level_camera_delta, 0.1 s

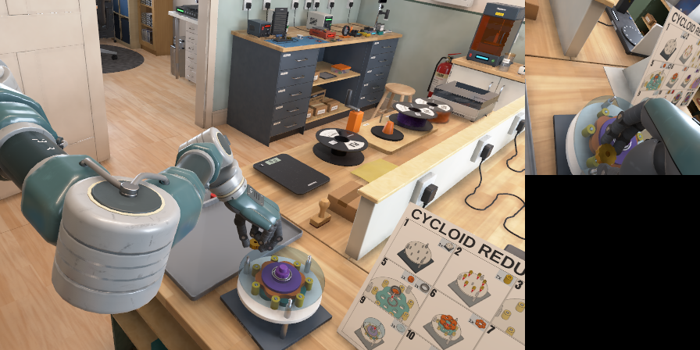R 44 509 597, -1 100 1, 100 1 -1, 17, tips 15 31 124, 25 64 126, 6 62 125, -10 43 56, -22 42 51. Base. Camera 659, 6 51 86, 99 -12 0

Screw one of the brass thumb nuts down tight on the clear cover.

R531481454499493499485t503521493i498487496m500493497r500501500l500500500 B500500500
